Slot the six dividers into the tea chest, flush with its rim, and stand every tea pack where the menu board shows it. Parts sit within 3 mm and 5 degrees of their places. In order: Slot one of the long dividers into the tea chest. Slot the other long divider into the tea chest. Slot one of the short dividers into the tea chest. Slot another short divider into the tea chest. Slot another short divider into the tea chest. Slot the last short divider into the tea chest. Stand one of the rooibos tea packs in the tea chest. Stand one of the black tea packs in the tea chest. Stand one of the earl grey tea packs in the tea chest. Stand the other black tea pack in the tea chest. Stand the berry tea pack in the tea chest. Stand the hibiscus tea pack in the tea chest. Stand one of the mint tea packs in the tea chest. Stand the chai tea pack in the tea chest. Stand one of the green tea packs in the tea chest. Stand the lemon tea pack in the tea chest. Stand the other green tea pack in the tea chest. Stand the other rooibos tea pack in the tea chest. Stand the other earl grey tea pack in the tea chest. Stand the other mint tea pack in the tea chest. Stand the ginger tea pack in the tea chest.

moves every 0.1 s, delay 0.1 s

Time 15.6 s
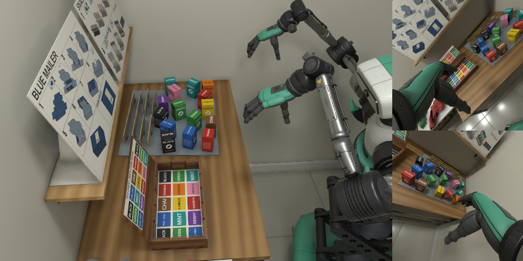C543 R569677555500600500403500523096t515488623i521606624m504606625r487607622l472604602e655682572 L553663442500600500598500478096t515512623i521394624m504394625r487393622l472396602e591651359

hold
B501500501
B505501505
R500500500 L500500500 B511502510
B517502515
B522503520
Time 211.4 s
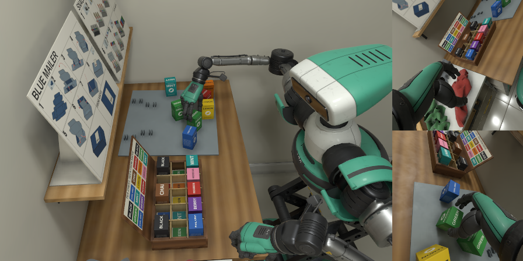C543 R497733528501600501443501418062t515508625i524585626m506585626r490540566l479539559e590689562 L535694350500600499585500448060t515491625i524416626m506416625r490460566l479461559e626679309

Rt500499500i500501500m500499500r499500500l500500501
Rt500503500i500498500m500497500r500500499l501500500
Rt500501500r500500501l500500501
Rt500503500i500496500m500495500
Rt500504500i500496500m500495500
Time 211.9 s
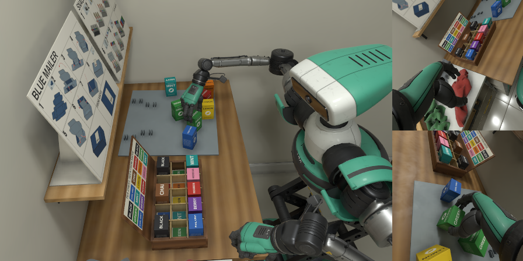C543 R497733528501600501443501418055t515511625i524583626m506580625r490540566l478539560e590689562 L535694350500600499585500448060t515491625i524416626m506416625r490460566l479461559e626679309

Ri500495500m500496500
Rt500499500i500495500m500500499
Rt500501499i500500499m500498499
Rt500507499i500499499m500496499r500500498l501500498
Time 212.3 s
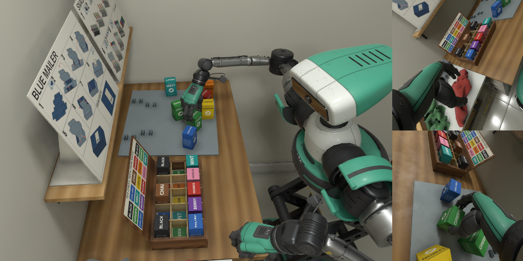C543 R497733528501600501443501418052t515511625i524578625m506579625r490540566l478539560e590689562 L535694350500600499585500448060t515491625i524416626m506416625r490460566l479461559e626679309

Rt501512499i500498500m500495500r500500497
Rt500510499i500496500m500495499r500500497l501500497
Rt500510499i499494500m500493499r500500497
Rm500492498r500500497l501500497
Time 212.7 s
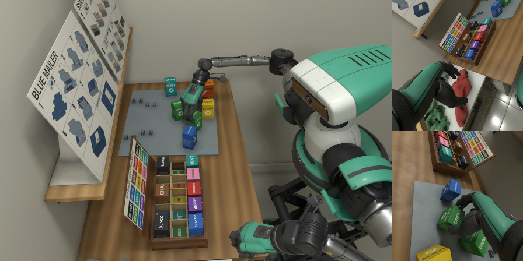C543 R497733528501600501443501418049t515514624i524578625m506578625r490540563l479539557e590689562 L535694350500600499585500448060t515491625i524416626m506416625r490460566l479461559e626679309

Rr500500497
Rt500510499m500493499r500500497l500500498
R500498500r500501497l500500498
R500491500500502500500
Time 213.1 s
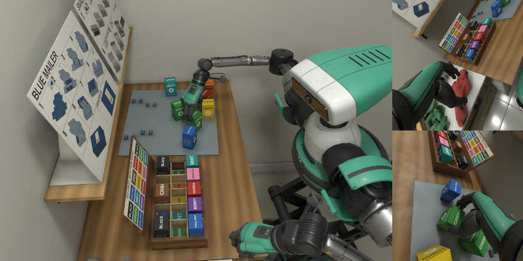C543 R497733528501600501443501418049t515513624i523578625m506577625r490540559l479539554e590689562 L535694350500600499585500448060t515491625i524416626m506416625r490460566l479461559e626679309

R500482499500506500500r500501498l500501498
R499471498500513500500
R496462497500520500500e503503500
R492459493500526500500i500496499r499501499l500501499e498500500
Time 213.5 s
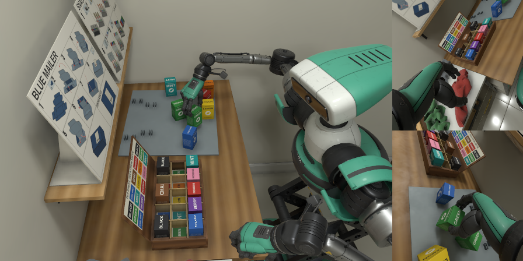C543 R496722528501600500429501430049t515513624i523578625m506577626r490541557l479540552e592689562 L535694350500600499585500448060t515491625i524416626m506416625r490460566l479461559e626679309

R488461488500529500500e493494501
R485467482500530501500e485487500
R484476477500530500500r500501499l500501499
R484481473500530500500
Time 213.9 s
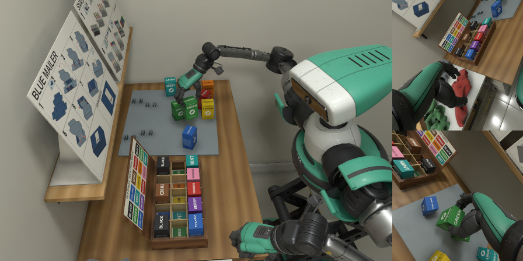C543 R490708521500600501406500467049t515513624i524578625m506577626r490542556l478541551e586685563 L535694350500600499585500448060t515491625i524416626m506416625r490460566l479461559e626679309

R485487471500530500500
R487491469499530501500
R489493468499530501500
R491494468500530501500
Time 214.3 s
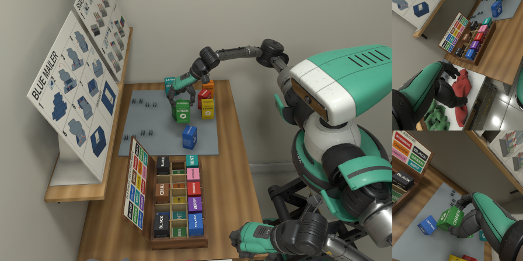C543 R484703508499600500401499510049t515513624i524578625m506577626r490543556l478542551e573675560 L535694350500600499585500448060t515491625i524416626m506416625r490460566l479461559e626679309

R493495468500531500500e460467480
R494496468499531500500
R495496468500530500500
R498498466500530500500
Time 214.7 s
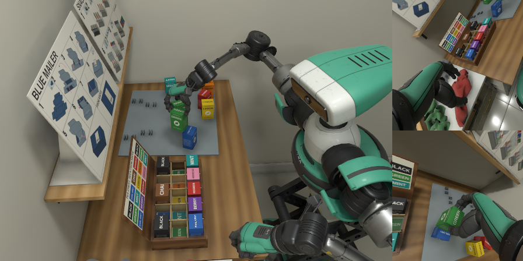C543 R482701494499600501415499552049t515513624i524578625m506577626r490543556l478542551e555661549 L535694350500600499585500448060t515491625i524416626m506416625r490460566l479461559e626679309

R500497465500530500500
R502497465500530500500e465477456
R504499463500530500500e472472452
R505502461500530501500e478468446
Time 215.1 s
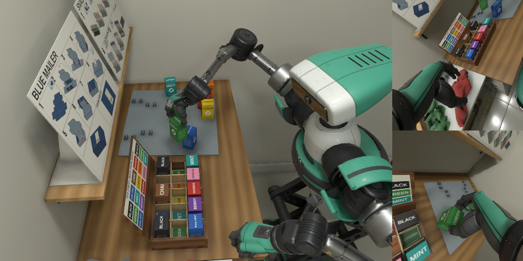C543 R482701479499600502446498584049t515513624i524578625m506577626r490543556l478542551e540650531 L535694350500600499585500448060t515491625i524416626m506416625r490460566l479461559e626679309

R504505461500530500500e482471441
R500508462500528500500e486478441
R496512465500524500500e486492447
R495514474500518501500e488503463
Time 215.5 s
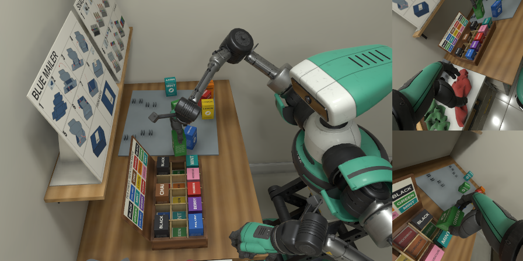C543 R482704463499600503484497599049t515513624i524578625m506577626r490543556l478542551e533642506 L535694350500600499585500448060t515491625i524416626m506416625r490460566l479461559e626679309

R496514484499512500500e491507478
R499509494499506500500
R500503499
hold
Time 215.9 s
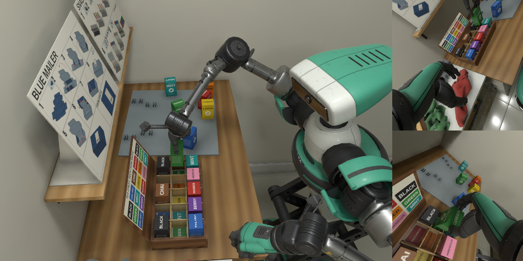C543 R481708459499600502496498600049t515513624i524578625m506577626r490543556l478542551e530644500 L535694350500600499585500448060t515491625i524416626m506416625r490460566l479461559e626679309

hold
R500504500500498499500
R500509501500497499500
R500515501500497499500
R500517501
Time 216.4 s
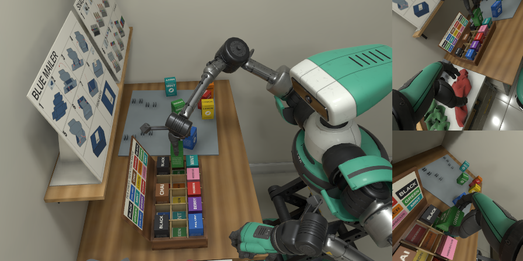C543 R481711459499600502493498600049t515513624i524578625m506577626r490543556l478542551e529645500 L535694350500600499585500448060t515491625i524416626m506416625r490460566l479461559e626679309

R500515500
R500511500
R501509500
R501508500
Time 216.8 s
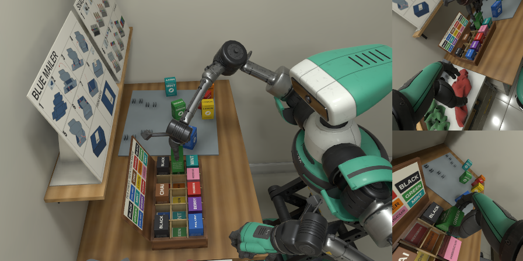C543 R481717459500600502492498600049t515513624i524578625m506577626r490543556l478542551e528648500 L535694350500600499585500448060t515491625i524416626m506416625r490460566l479461559e626679309

R500509500
R500512500
R500517500
R500520500
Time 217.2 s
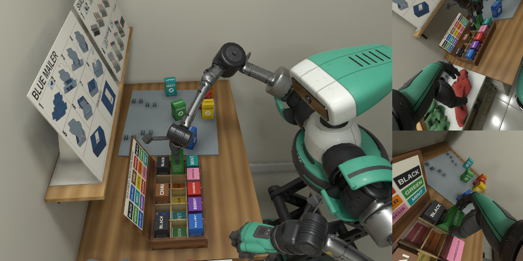C543 R481722459500600502492498600049t515513624i524578625m506577626r490543556l478542551e527650500 L535694350500600499585500448060t515491625i524416626m506416625r490460566l479461559e626679309

R500519501
R501515500t500508500i500497500m500495499e498504497
R501508500t500503500i500499500m500498500
Rt500499500i500501500m500501500
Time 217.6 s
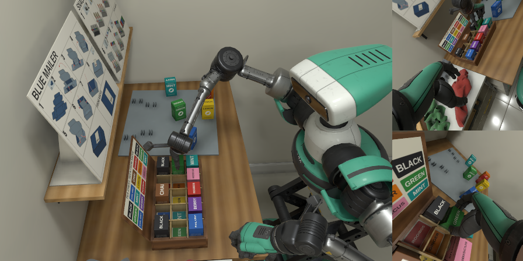C543 R481730459500600502492498600049t515513624i524578625m506577626r490543556l478542551e526653499 L535694350500600499585500448060t515491625i524416626m506416625r490460566l479461559e626679309

Ri500501500m500501500
Rt500499500i500502500m500502500
Rt500498500i500503500m500502500
Rt500496500i500504500m500504500
Rt500497500
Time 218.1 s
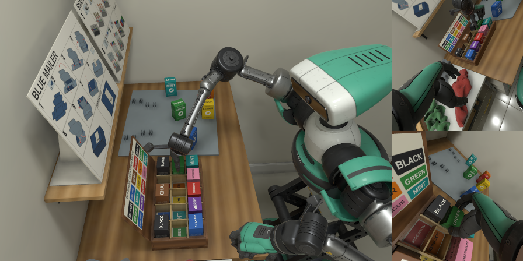C543 R481730459500600502492498600055t515510624i524581625m506580626r490543556l478542551e526653499 L535694350500600499585500448060t515491625i524416626m506416625r490460566l479461559e626679309

Rt500499500i500502500m500504500r500497503l500499501
Rt500501500r500498506l501498505
Rr500499505l500498504
Rr500500503l501499506
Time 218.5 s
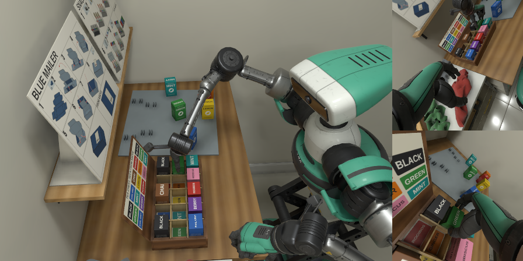C543 R481730459500600502492498600060t515509624i524583625m506584626r490540560l478540554e526653499 L535694350500600499585500448060t515491625i524416626m506416625r490460566l479461559e626679309

R500500500r500500502l501499504
Rr500500502l501499504
Rr500500502l500500502
R500498500r500500502l500500501
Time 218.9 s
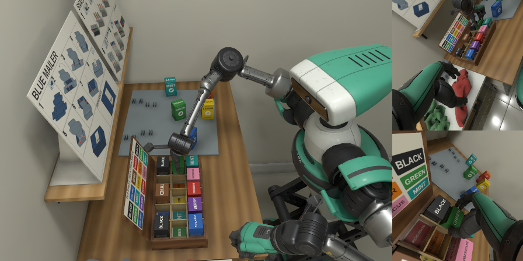C543 R481730459500600502492498600060t515509624i524583625m506584626r490540563l479539559e526653499 L535694350500600499585500448060t515491625i524416626m506416625r490460566l479461559e626679309

R500493500r500500502
R500486502500499500500r500500502
R500480508500496500500
R500478517500492500500t500498500i500503500m500502499
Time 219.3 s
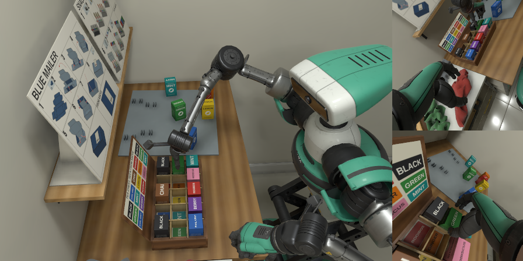C543 R481725460500600502489498599060t515509624i524583625m506584626r490540566l479539559e527650501 L535694350500600499585500448060t515491625i524416626m506416625r490460566l479461559e626679309

R503478530500487500500i500504500
R506480542500482500500t500498500m500502500e523484547
R509484550500478500500i500501500e531489558
R513490553500475500500
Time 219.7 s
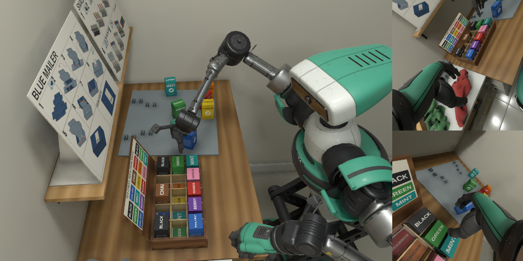C543 R483716477499600502465498594065t515507624i524587625m507587625r490540566l479539559e537645521 L535694350500600500585500448060t515491625i524416626m506416625r490460566l479461559e626679309

R516496553500473500500e542521572
R518498552500472500500e547544573
R518501552500472500500e556558568
R519503552500472500500e564565555
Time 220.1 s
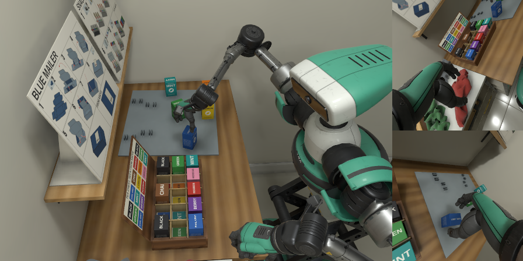C543 R490715499499600501430499571065t515507624i524587625m507587625r490540566l479539559e557661551 L535694350500600500585500448060t515491625i524416626m506416625r490460566l479461559e626679309

R519504551500472500500
R520506552501472500500
R519509552501472500500
R519511552500473499500
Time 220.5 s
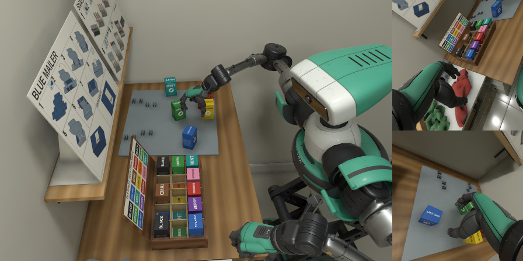C543 R499718520499600501407499537065t515507624i524587625m507587625r490540566l479539559e589689562 L535694350500600500585500448060t515491625i524416626m506416625r490460566l479461559e626679309

R521511552500474499500
R522509551500476500500e549533486
R521507546501480500500e534525486
R518507538501485500500e523516489
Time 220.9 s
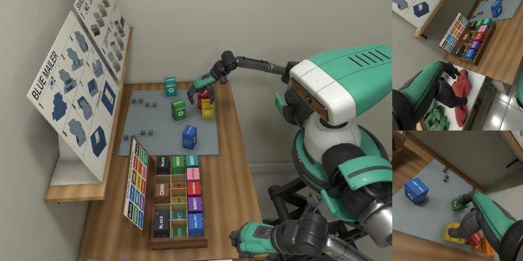C543 R508722542500600500400500503065t515507624i524587625m507587625r490540566l479539559e609704557 L535694350500600500585500448060t515491625i524416626m506416625r490460566l479461559e626679309

R513508526500490499500e514509493
R508509516500494499500e508507495
R503505508e503503498
hold
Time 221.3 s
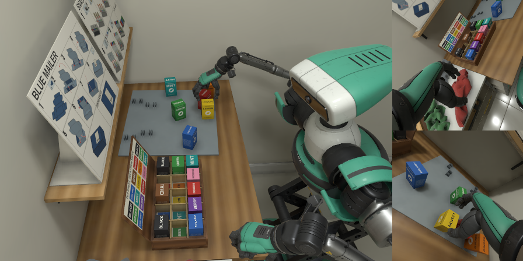C543 R512725550500600500400500492065t515507624i524587625m507587625r490540566l479539559e614707555 L535694350500600499585500448060t515491625i524416626m506416625r490460566l479461559e626679309

hold
hold
R501506499
R501512499
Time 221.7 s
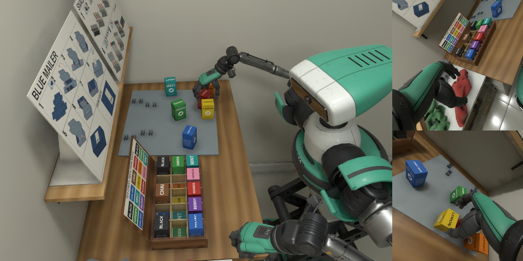C543 R512726549501600500400501493065t515507624i524587625m507587625r490540566l479539559e614707555 L535694350500600499585500448060t515491625i524416626m506416625r490460566l479461559e626679309

R501516499
R500516500t500503500i500497500m500497500
R500513500m500498500
R500508500t500508500i500495500m500496499r500500498l500500498
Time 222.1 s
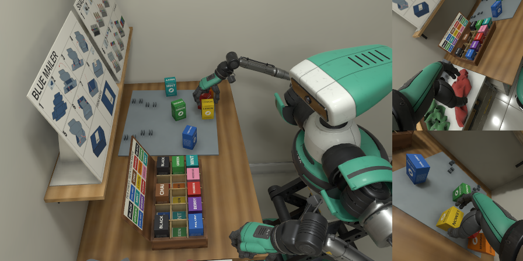C543 R512732549501600500400501493061t515509624i524585625m506585625r490540566l479539559e616708554 L535694350500600499585500448060t515491625i524416626m506416625r490460566l479461559e626679309

R500503500t500501500i500499500m500499500r500500501l501500500e500504498
Rm500499500r500500501l500500501
Rr500500501
Rt500502500i500497500m500497500
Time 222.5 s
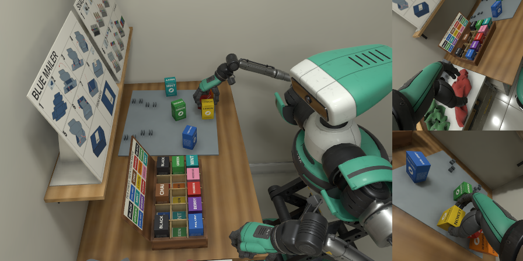C543 R512733549501600500400501493058t515510624i524583625m506583625r490540566l478539560e616709553 L535694350500600499585500448060t515491625i524416626m506416625r490460566l479461559e626679309

Rt500505500i500495500m500495500
Ri500495500m500495500
Rt500504500i500495500m500495500
Ri500499500m500499500l501500499
Rt501508499i500498500m500498499r500500497l501500497
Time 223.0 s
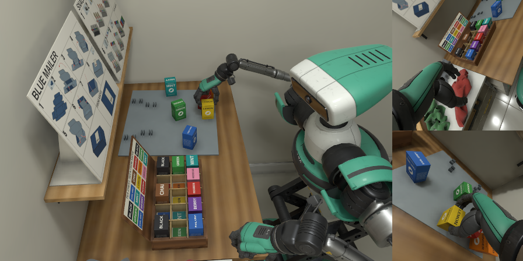C543 R512733549501600500400501493051t515513625i524579625m506579626r490540566l479539560e616709553 L535694350500600499585500448060t515491625i524416626m506416625r490460566l479461559e626679309

Rt501511499i499497500m500497499
Ri499496500r500500497l501500497
Rt500510499i499493499m500494499r500500497l501500497
Rr500500497
